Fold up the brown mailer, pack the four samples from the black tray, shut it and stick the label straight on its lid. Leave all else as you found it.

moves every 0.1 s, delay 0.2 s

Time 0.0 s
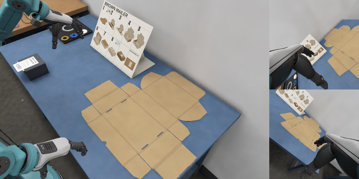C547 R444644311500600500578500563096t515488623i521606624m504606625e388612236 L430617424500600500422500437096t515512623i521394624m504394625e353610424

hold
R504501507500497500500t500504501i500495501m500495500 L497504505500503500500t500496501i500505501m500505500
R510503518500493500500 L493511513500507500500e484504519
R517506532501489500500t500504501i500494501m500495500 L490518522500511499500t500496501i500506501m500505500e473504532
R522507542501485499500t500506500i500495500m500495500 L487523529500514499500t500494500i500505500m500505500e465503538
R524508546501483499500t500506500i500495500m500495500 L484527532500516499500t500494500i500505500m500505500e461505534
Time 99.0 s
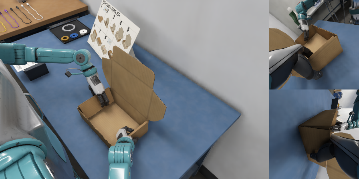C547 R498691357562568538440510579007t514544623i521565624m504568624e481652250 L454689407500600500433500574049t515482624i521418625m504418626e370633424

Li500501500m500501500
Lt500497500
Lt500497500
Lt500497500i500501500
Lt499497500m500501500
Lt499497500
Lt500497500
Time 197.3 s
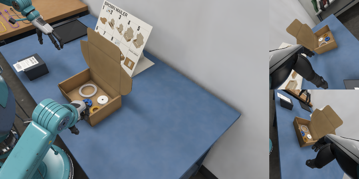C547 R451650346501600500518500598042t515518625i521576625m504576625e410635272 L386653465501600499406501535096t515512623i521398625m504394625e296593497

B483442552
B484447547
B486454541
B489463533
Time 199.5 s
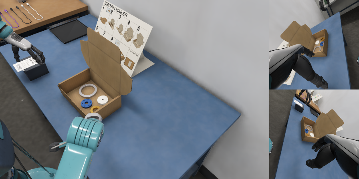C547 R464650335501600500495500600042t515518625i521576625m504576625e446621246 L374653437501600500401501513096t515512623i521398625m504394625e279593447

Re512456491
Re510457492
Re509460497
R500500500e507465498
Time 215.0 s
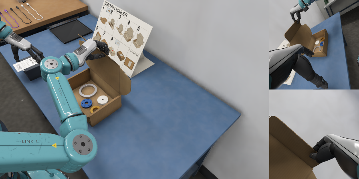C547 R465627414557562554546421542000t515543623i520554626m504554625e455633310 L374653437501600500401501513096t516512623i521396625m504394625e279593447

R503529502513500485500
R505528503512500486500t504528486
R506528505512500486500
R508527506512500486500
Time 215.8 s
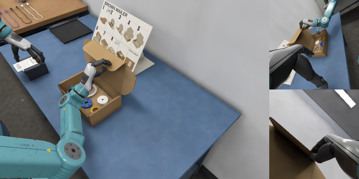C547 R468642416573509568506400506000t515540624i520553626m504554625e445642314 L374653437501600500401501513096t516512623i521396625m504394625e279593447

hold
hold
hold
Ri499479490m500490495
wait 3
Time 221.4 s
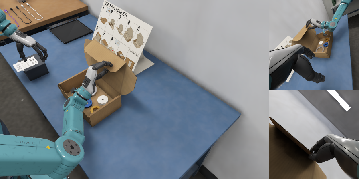C547 R467644415573508568506400506005t516538624i522558627m504558626e445643313 L380652443505599484400505498067t515492625i521410625m504410625e282595449

R494494465498496515500t500489500i500512498m500510499e515496459 L516500518487488497500t500496500i500511500m500510500
R506495468497493521500t499484500i499516497m500512498 L516499518488488497500t500498500i500505500m500505500
R516496475497492523500t499485500i499515498m500518498 L516499517488488497500t500498500i500503500m500503500
R521497479497492524500i499508500m500515498 L515500518487488497500i500502500
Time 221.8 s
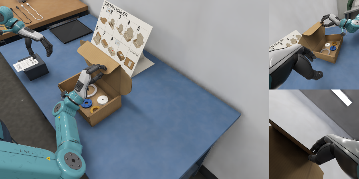C547 R463642404567520571521403509021t516530624i522566625m504567626e450641297 L386652449513594469402507481047t515485625i521423625m504422625e286598451

R522497480497492525500i499502501 L515500518487488497500t501493499i500506499m500504499
R521497480497491525500m500498501 L516500518488488497500t500498500i500501500m500501500
R521497480497491525500i500498501m500494502e517468466 L516500518488488498500t500501500i500498500
R521497480497491525500m500494501e516464467 L515500517488488498500
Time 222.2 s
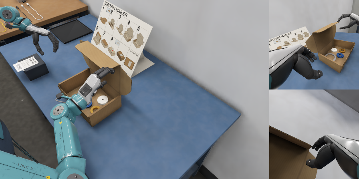C547 R471641394543547577555419519046t515518624i521577625m504582624e457633282 L394651457524585454408505461038t516480624i521427625m504425625e291601452

R522497480497492525500e513463469 L515500517488488497500t500501500
R522499482497492525500 L515501517488488497500
R523501485497491525500 L516500517487488497500
R525505490497491525500 L515501517487488497500
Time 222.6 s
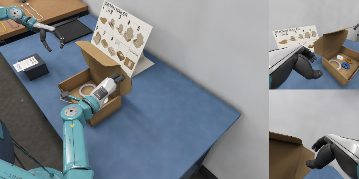C547 R478641387517559579575441529043t515518624i521576626m504576625e462618269 L400651463534576445415501448042t515482624i521424625m504425625e296604453

R526508494497492525500 L515501517488488497500
R524509498497492523500 L514500516489489497500
R522509501497492521500 L513500514490490498500
R518508502497494518500 L512501511491491498500e510501502
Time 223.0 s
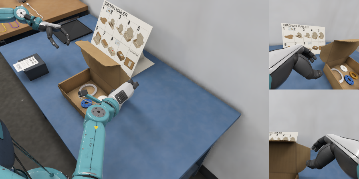C547 R488644383481563575587476542043t515518624i521576626m504576625e465607266 L407650470549562439426492433042t515482624i521424625m504425625e302608453

R515505502498496514500 L511500508494494498500e509500502
R510505503499496512500 L509500506496496499500e508501501
R510505502499497510500 L508500504496496499500e508502500
R512505500499498509500 L509500505496496499500e508502500
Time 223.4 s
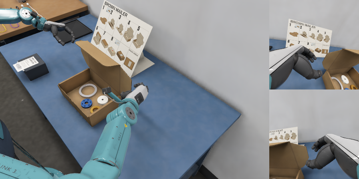C547 R493646384463559572587494549043t515518624i521576626m504576625e471594274 L412650474555555438432487428042t515482624i521424625m504425625e306608454

R514506502498497511500 L511500505496496499500e510503500
R519509510497495515500e504477552 L516500506495495499500
R519507518497495515500e502494554 L519500506496495499500
R509507522497496509500e499505538 L519501503
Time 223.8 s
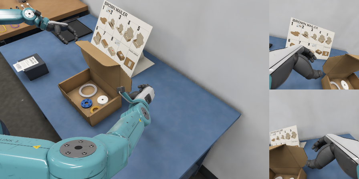C547 R498648385451553570584508553043t515518624i521576626m504576625e473581290 L416650476560551438436483425042t515482624i521424625m504425625e310610454

R502502519499499503500e499507520 L515500500499499500500
R500501511 L508500499
hold
R500500500
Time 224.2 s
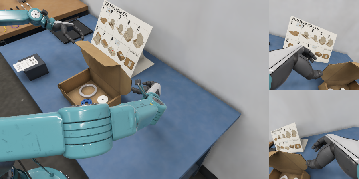C547 R502650393442548566580519557043t515518624i521576626m504576625e473583302 L423650477562548438438481424042t515482624i521424625m504425625e316610454

hold
hold
hold
hold
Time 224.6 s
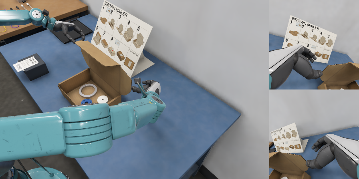C547 R502650393442548566580519556043t515518624i521576626m504576625e473583301 L424650477562548438439481423042t515482624i521424625m504425625e316610454

L499500501
hold
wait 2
R495501501502500498500 L501500494503500498500
R489500502504500495500 L502499488505501496500
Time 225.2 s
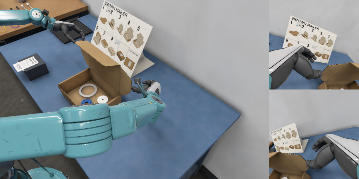C547 R502650393442548566580519556043t515518624i521576626m504576625e473583301 L423650477562548438439481423042t515482624i521424625m504425625e316610454

R482499505505500494500e501515477 L505499482506501494500
R480498509505500495500e500518479 L509499479505500494500
R481499512504500497500e500515490 L512500479503500496500
R483500515 L514499482
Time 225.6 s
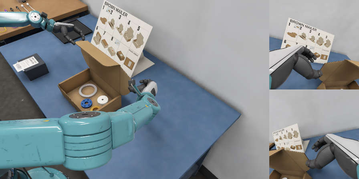C547 R496650395446548569581511557043t515518624i521576626m504576625e474588294 L425650472565548441437490423042t515482624i521424625m504425625e313612453

R487500514 L513499486
R490500510500500500500 L510500490
R495500505 L505500494
R498500502
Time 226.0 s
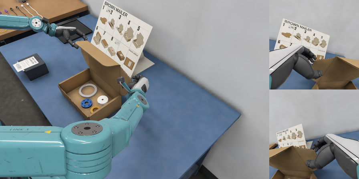C547 R490649401447548570582508557043t515518624i521576626m504576625e474591295 L431649465566548442437493423042t515482624i521424625m504425625e316610454

hold
hold
hold
Rt500504500i500494499m500496500 Lt500495500i500505500m500505500
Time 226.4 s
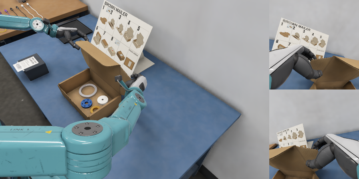C547 R489649401447548570582508557043t515518624i521576626m504576625e474591295 L431649464566548442437493423042t515482624i521424625m504425625e316610454

hold
Rt500504500i500495500m500496500 Lt500495500i500505500m500505500
Rt500504500i500497500m500496500 Lt500496500i500505500m500505500
Rt500504500i500497500m500496500 Lt500496500i500505500m500505500
Rt500504500i500496500m500496500 Lt500496500i500505500m500505500
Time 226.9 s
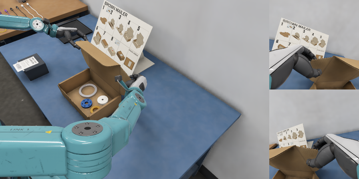C547 R489649401447548570582508557033t515522624i521569625m504571625e474591295 L431649464566548442437493423030t515476624i521430625m504431625e316610454

Rt500504500i500496500m500496500 Lt500496500i500505500m500505500
Rt500504500i500496500m500496500 Lt500495500i500505500m500505500
Rt500504500i500496500m500496500 Lt500495500i500505500m500505500
Rt500504500i500496500m500496500 Lt500495500i500505500m500505500
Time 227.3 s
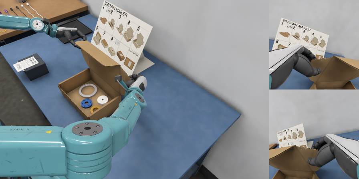C547 R489649401447548570582508557023t515527624i521564625m504566625e474591295 L431649464566548442437493423019t516471625i521437625m504437625e316610454

Rt500504500i500496500m500496500 Lt499495500i500505500m500505500
Rt500504500i500496500m500496500 Lt499495500i500505500m500505500
Rt500504500i500496500m500496500 Lt500495500i500505500m500506500
Rt500504500i500496500m500496500 Lt500495500i500506500m500506500
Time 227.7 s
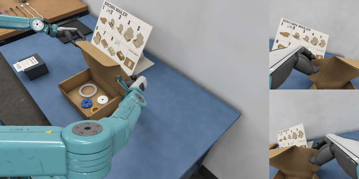C547 R489649401447548570582508557013t515532624i521560625m504561625e474591295 L431649464566548442437493423007t515465625i521443626m504443626e316610454

Rt500504500i500495500m500496500 Lt500495500i500505500m500501500
Rt500505500i500495500m500496500 Lt500495498i500504498m500503498
Rt500505500i500495500m500496500 Lt502484493i499510495m500507496
Rt500505500i500496500m500496500 Lt503474487i498516491m500511494
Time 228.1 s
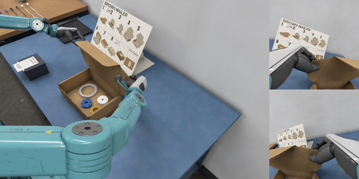C547 R489649401447548570582508557003t515536624i521554625m504556625e474591295 L431649464566548442437493423000t515462625i521448626m504446626e316610454

R499500500500502500500t499500500i500499500m500496501 L499500500501498501500t504471486i498518491m501511494
R497500499500504499500t501511496i499492497m500498499 L498500499501496500500m501511494
R495501497501505499500t502523490i498486493m500495496 L498499492500496499500i493515492e494497501
R495501497501506499500t504531485i498480490m500491494 L498500490500496499500e490518493
